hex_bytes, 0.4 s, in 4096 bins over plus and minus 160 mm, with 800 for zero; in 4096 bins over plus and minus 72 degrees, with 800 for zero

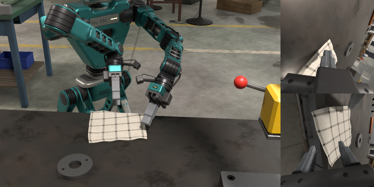R -89 582 1065, 7 67 -74, 6 -74 -67, 57. L 23 583 916, -40 65 -64, -34 -76 -55, 0. Camera 619, 0 46 89, 100 0 0

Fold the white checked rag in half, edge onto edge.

7FE80080080080080063D80880C82E7F08057FBFF8
